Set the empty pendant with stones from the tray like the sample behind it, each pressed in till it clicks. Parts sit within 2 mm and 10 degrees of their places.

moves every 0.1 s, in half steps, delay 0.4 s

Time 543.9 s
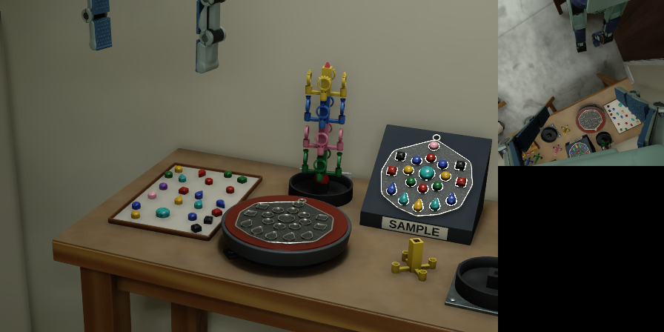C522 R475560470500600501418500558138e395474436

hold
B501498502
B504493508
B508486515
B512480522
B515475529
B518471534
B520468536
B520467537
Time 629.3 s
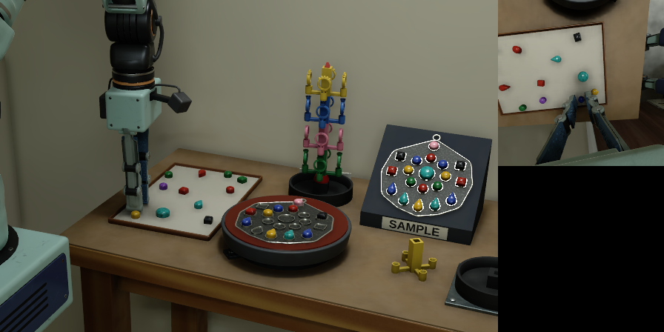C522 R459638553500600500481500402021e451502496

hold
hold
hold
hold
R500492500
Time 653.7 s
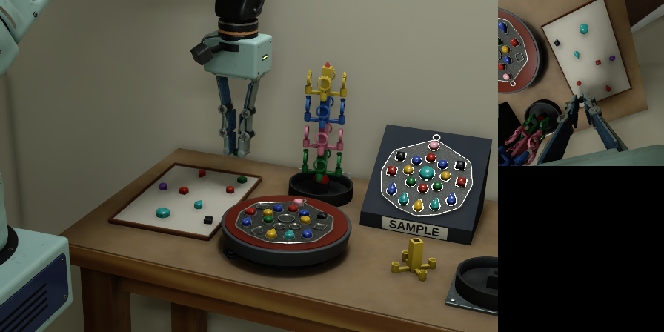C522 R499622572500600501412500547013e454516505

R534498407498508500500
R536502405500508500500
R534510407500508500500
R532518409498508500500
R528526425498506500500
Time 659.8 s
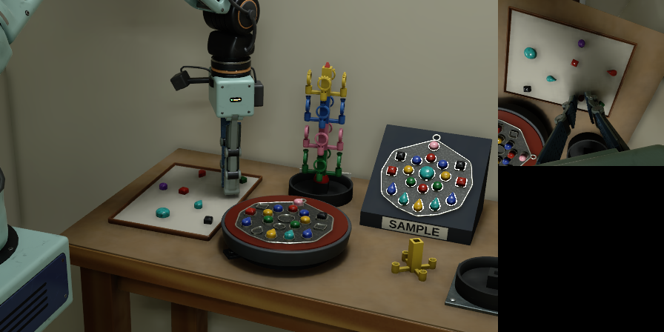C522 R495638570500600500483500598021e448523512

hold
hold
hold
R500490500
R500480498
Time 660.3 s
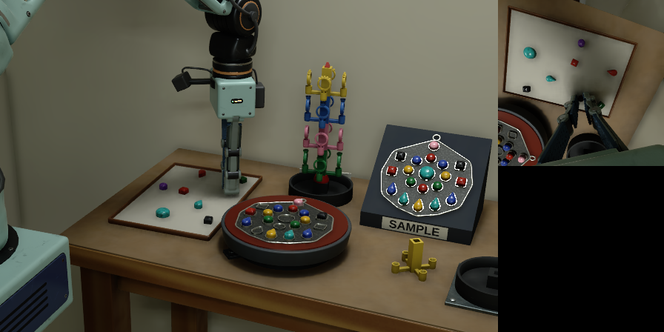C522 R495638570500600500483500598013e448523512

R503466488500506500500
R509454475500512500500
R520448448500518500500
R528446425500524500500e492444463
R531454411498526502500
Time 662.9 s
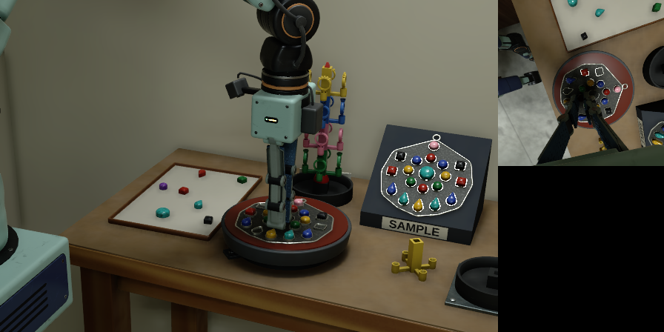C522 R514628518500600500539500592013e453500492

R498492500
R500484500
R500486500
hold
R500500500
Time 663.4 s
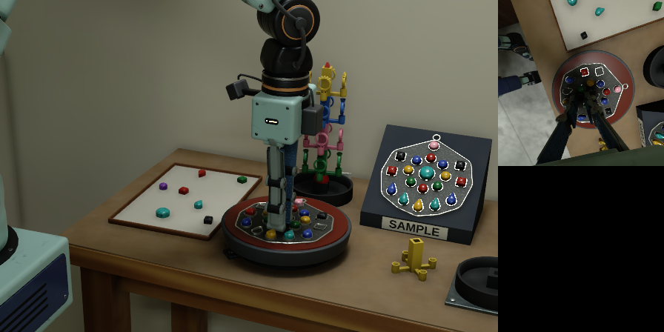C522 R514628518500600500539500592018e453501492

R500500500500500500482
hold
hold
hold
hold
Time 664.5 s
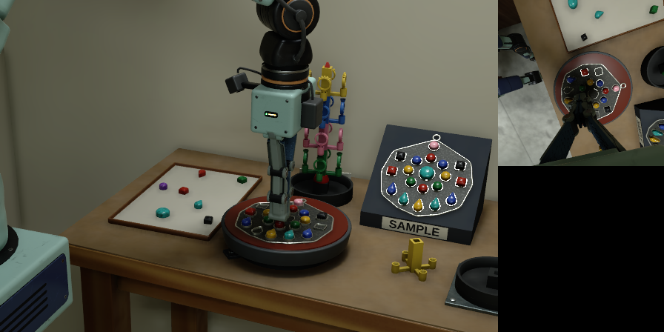C522 R514626518500600500539500592000e452499491

hold
R500504500
R500484500498500500513
R493464505498498500500
R480454516500494500500
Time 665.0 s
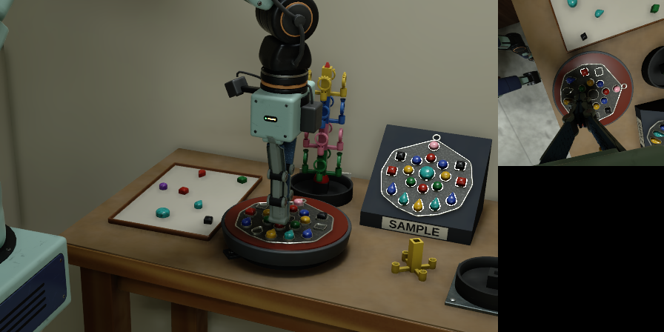C522 R514627518500600501539499592000e453500492

R458464536500490500500
R438478552500488500500
R429496559500488500500
R431514559500488500500
R434534557500488500500
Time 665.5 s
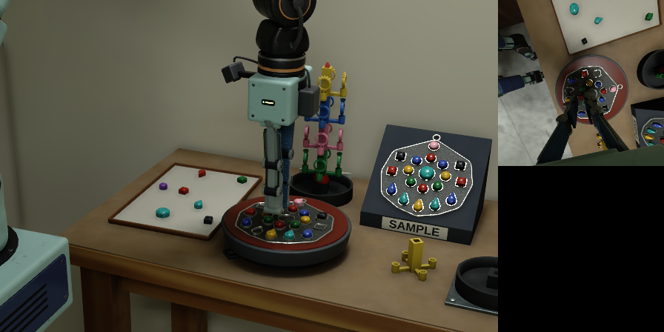C522 R511620521500600500536500593019e447496490

R440546552500488500500
R456554538500488502500
R473554523500488502500
R487544511502492500500
R494528503502496500500
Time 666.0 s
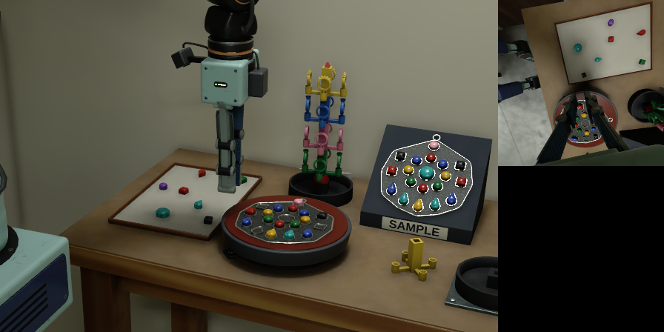C522 R492623536500600500525500597019e438498495

R498514500
hold
hold
hold
R500510500
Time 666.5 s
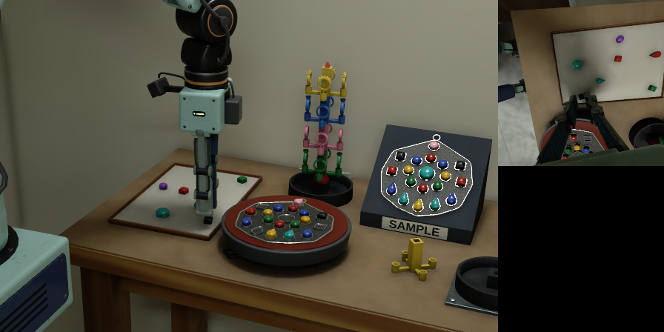C522 R487634541500600500518500598019e439503500

R500520500
R502518500e499510510
R500508500
R498502500500498500500
hold
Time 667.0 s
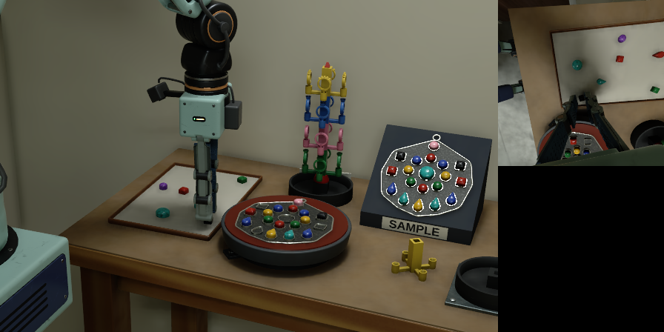C522 R487636541500600500517500598019e440504500

R502500500500500500490
hold
hold
hold
hold
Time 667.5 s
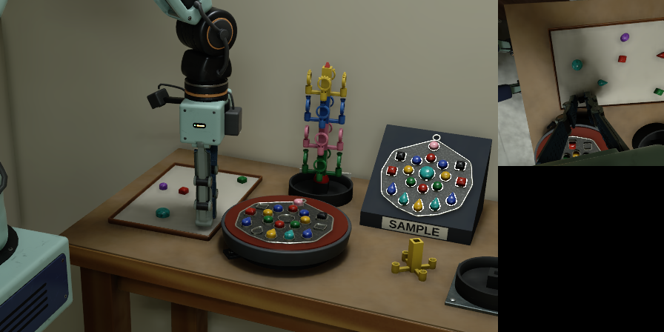C522 R487638541500600500517500599019e440505502

R500500500500500500496
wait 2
R500492500
R500480500
R502466498500504500500
R506452497500508500500
R521436494500512500500
R539430490500514500500
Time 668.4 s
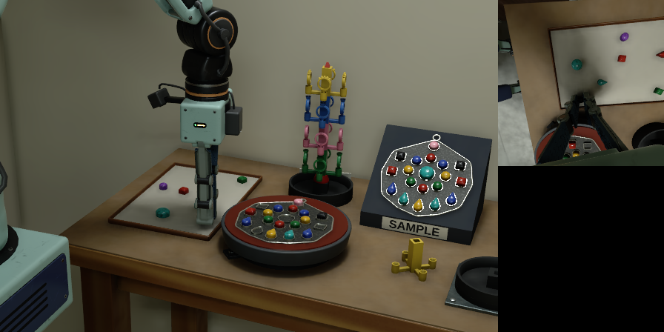C522 R487637541500600500517500599012e439504501

R562450484500516500500
R577476480498516500500
R568508481498516500500
R554526484500514500500
R531532491502510500500
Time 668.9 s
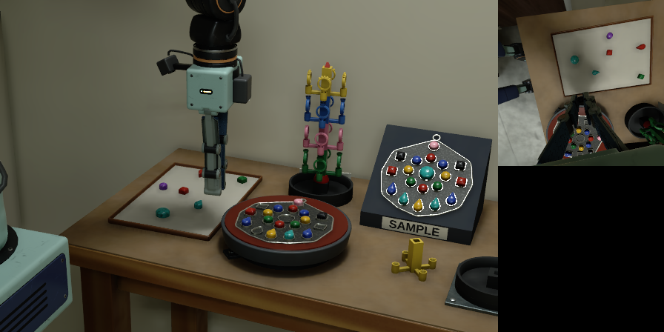C522 R491623540500600500525500597012e438499496

R513524495500506498500
R504514498
hold
hold
hold
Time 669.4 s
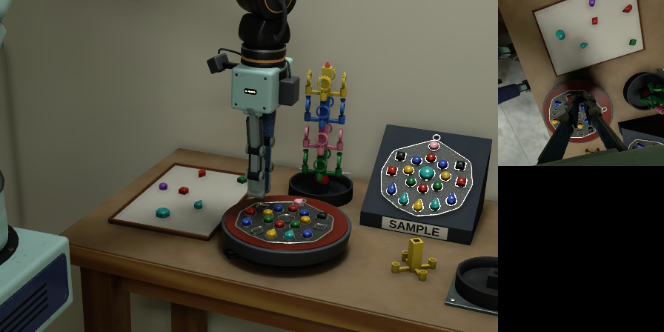C522 R507624535499600500538500593012e447503497

R498506500
R498512500
R500512500
R500508500502500500510
R500504500502500500507
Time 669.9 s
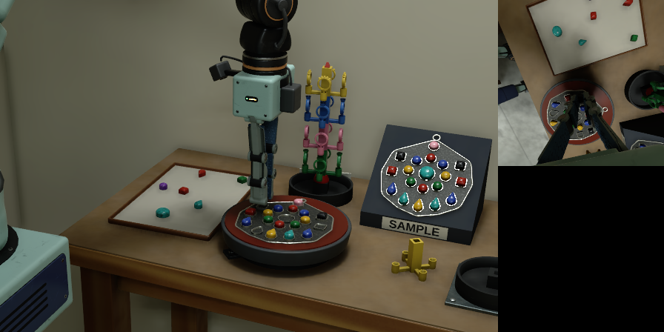C522 R508626535500600500539500592012e447504498

hold
hold
R500498500
R500488500
R500482500500500500481
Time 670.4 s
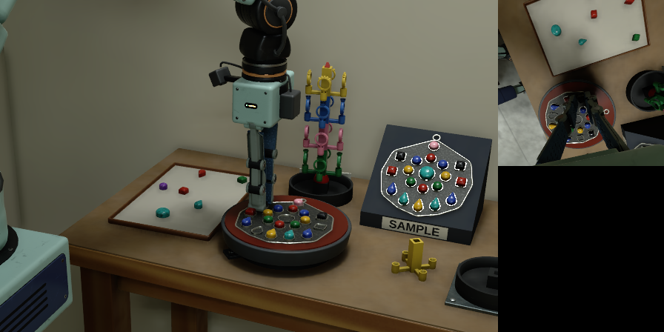C522 R507629535500600501539499592020e448505499

R500486500
hold
hold
R500502500
R500516500
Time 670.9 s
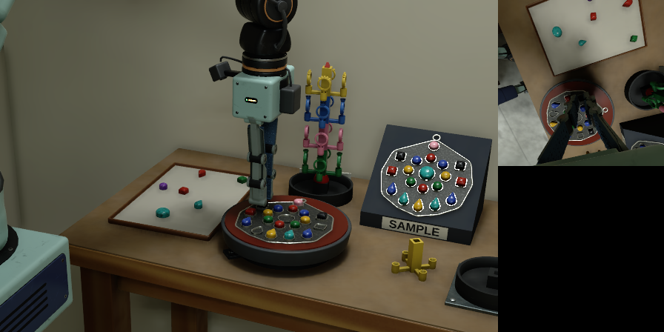C522 R507626535500600501539499592002e448503498

R500530500
R500524500
R500524500
hold
hold
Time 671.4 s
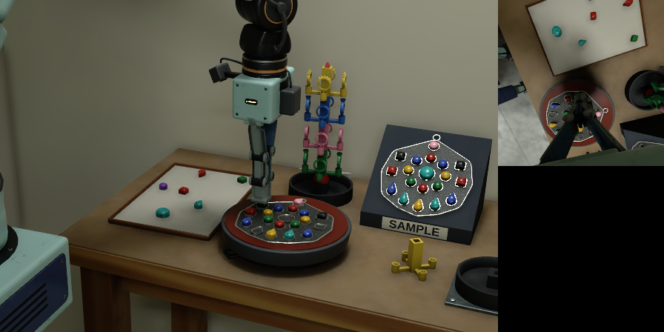C522 R507627535500600501539499592000e448504498

R500504500
R498486502498500502520
R485476512
R467476527
R447490545
R434504555
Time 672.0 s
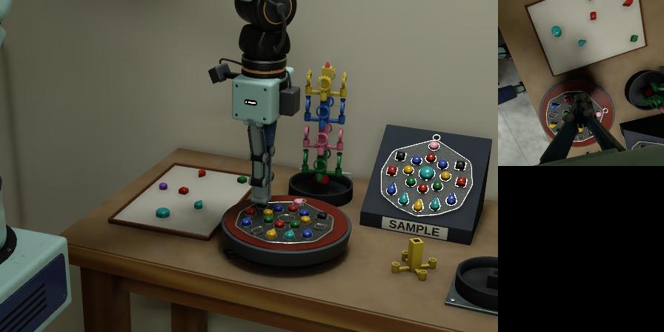C522 R507627535500600501539499592000e448504498

R430516557500498500500
R432526555
R445536547500498500500
R460540534
R478534518
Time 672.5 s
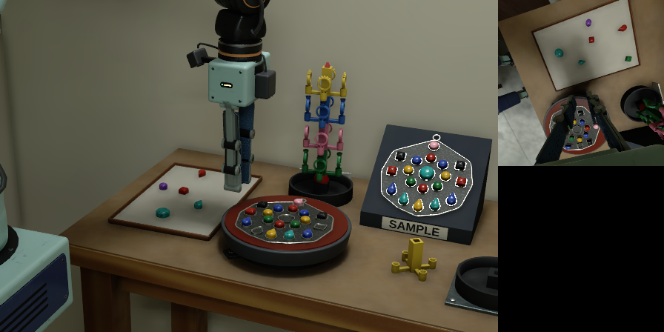C522 R497624544500600500539500592026e441503499

R489526507
R498514502
hold
hold
R500510500e495508506
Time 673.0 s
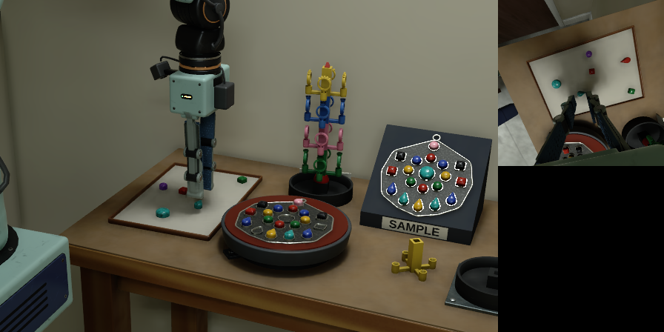C522 R483633555500600499537500593026e435509506

R500520500
R500518500
R502508500
R500502500
hold
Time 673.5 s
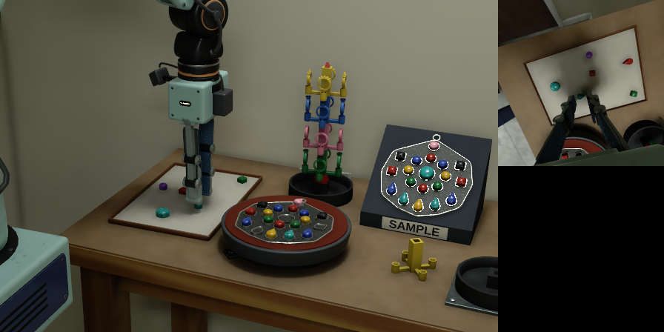C522 R483635555500600500538500593026e435511507

R500500500500500500488
hold
hold
hold
hold
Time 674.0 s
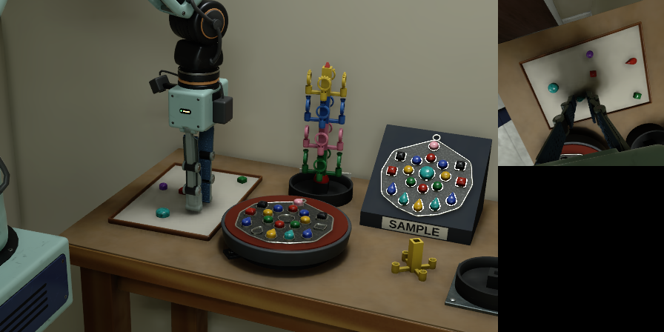C522 R483638555500600500537500593026e435512508

R500500500500500500494
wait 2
R500492500
R500480500
R502466496
R505454488
R517444470
R529440449
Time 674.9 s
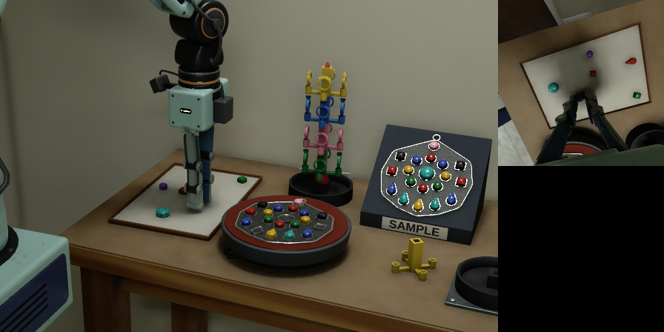C522 R483637555500600500537500593019e435512508

R539450434500502500500
R544466424
R544482422
R547492418498502500500
R547502420
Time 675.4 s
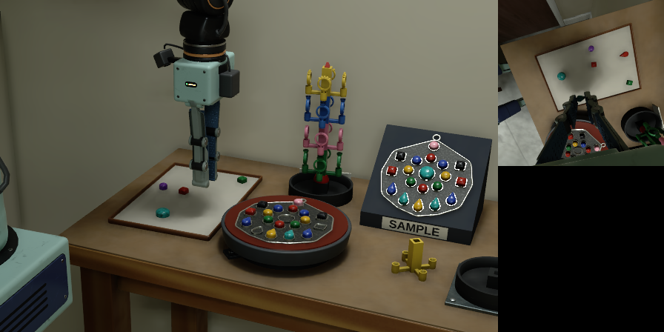C522 R488623547500600501538499593019e435500498

R545512420
R537520432
R530526447500502500500
R519526468
R508522485
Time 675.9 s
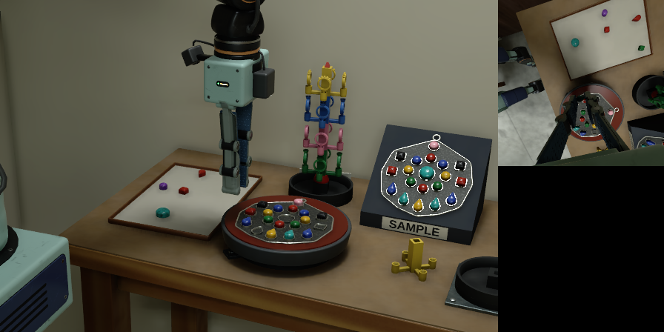C522 R500620525500600500539500592019e443494489

R502512496
hold
hold
hold
R500506500
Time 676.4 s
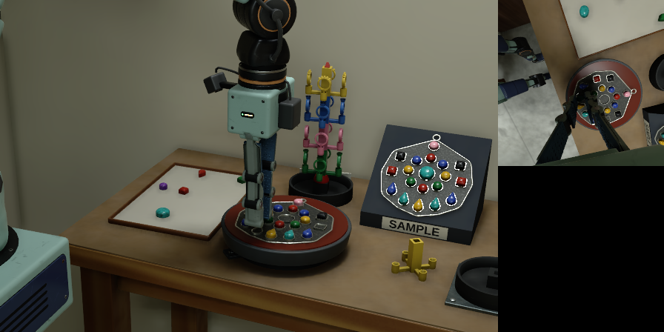C522 R506626515500600500540500592019e448496489

R500512500
R500512500
R500508500500500500510
R500504500500500500504
R500500500
R498490498
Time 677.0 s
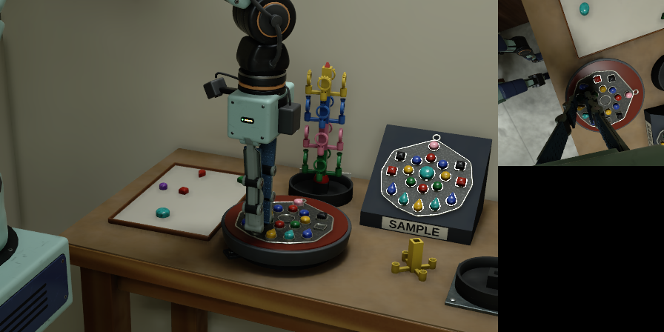C522 R506628515500600500540500592019e449497490

R498484496500500500477
R498488496
hold
hold
R500502500
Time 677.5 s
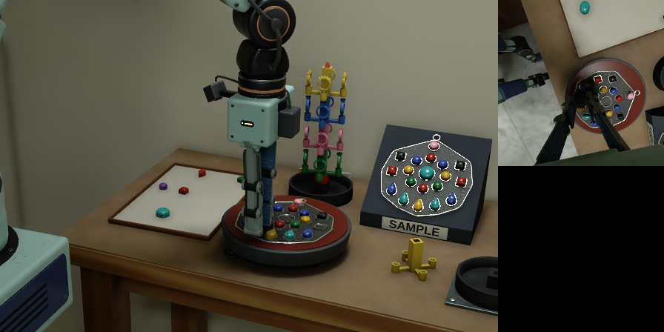C522 R506627515500600500540500592022e448496489

R500516500
R500530500
R500526500
hold
hold
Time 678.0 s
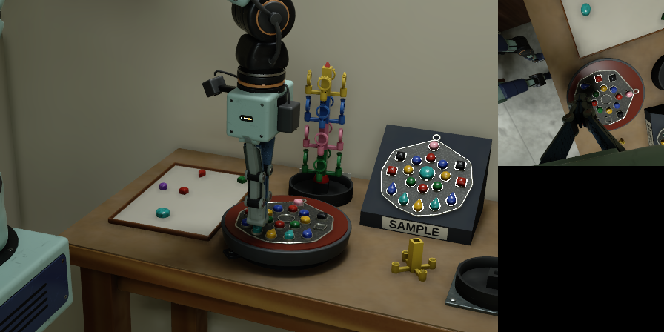C522 R506627514500600500540500592000e448496489

R500504500
R498486502498502500523
R484474514
R465472530
R442484552
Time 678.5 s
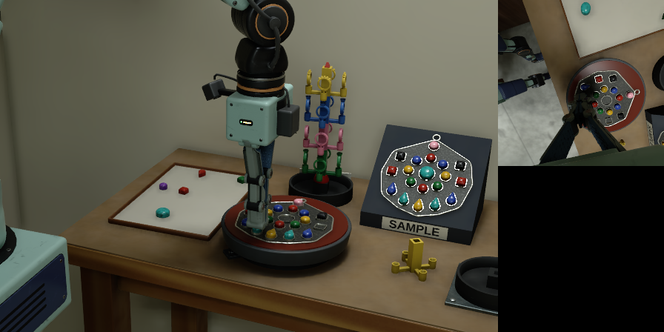C522 R506627514500600501540499592000e448496489

R427496565
R418504572500502500500
R420512572
R422520572e454520533
R425528567
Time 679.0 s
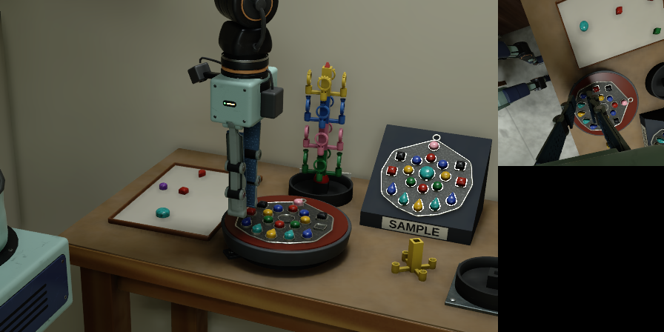C522 R499623521500600500541500591029e442494489

R436534556500502500500
R449538545
R469536527
R487528511
R498514504
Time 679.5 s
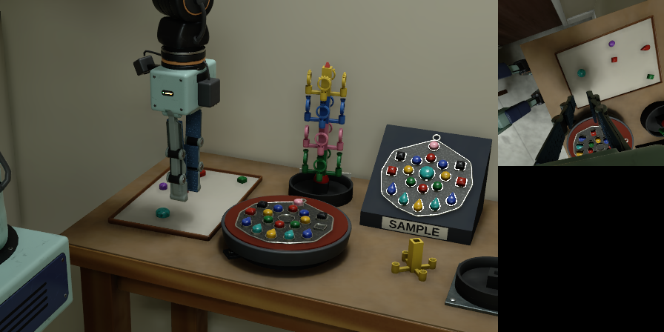C522 R475627542500600500541500591029e427499498

hold
R500500500
hold
R500502500
R500510500
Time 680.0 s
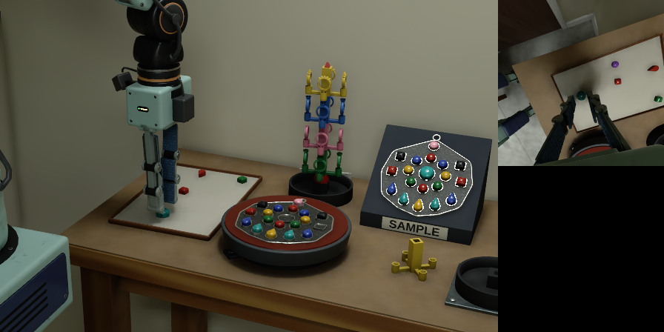C522 R469635547501600500542500591029e426503502

R500518500
R500516500
R500508500
hold
R500500500
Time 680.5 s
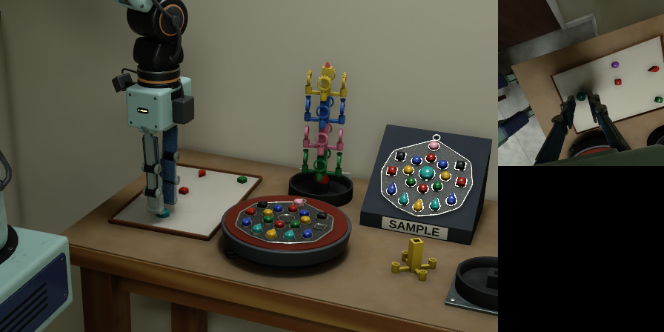C522 R469636547500600500542500591029e426504503

R500500500500500500488
hold
hold
hold
hold
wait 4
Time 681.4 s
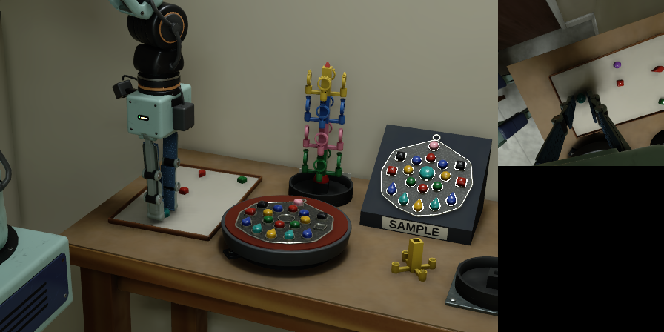C522 R469638547500600500542500591026e426505503

R500500500500500500494
hold
hold
R500492500
R502480498
R511466495
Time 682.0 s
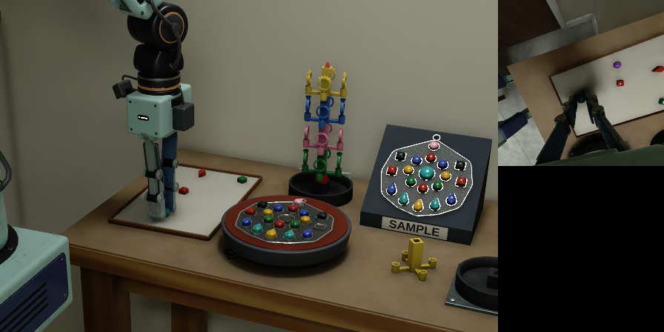C522 R469638547500600500542500591021e426505503

R523458490
R546454479500500502500
R568456469500498502500
R582462462
R585472461500498500500
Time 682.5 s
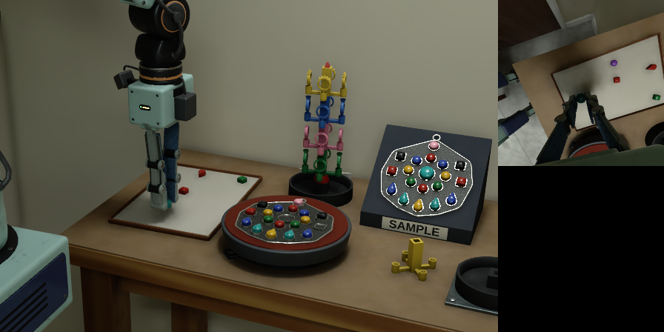C522 R471632546501600500542500591021e426503501

R587480459
R589486459
R589494459500498500500
R589500459
R574510466500498498500
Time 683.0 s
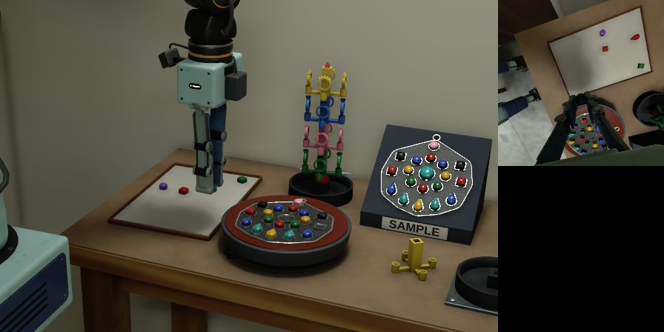C522 R493622536500600500541500591021e438497494

R559518472
R536522484500498498500
R517522492
R506512497
hold
